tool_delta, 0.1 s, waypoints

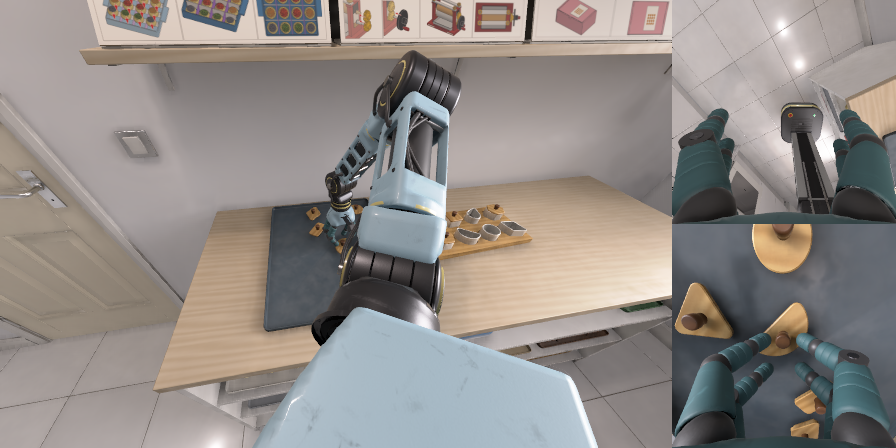R 15 545 534, 0 100 0, -92 0 -39, 25, tips 19 -21 131, 19 21 131, -19 20 131, -19 -20 131. L -528 266 -98, 0 100 0, 34 0 94, 112, tips 19 66 131, 19 -66 131, -19 -66 131, -19 66 131. Base. Head -70 42. Camera 577, 0 67 74, 100 0 0

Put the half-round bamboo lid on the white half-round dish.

R500500500500500500496t500505500i500495500m500495500r500504500 L500500500500500500500 B499500500 E504500
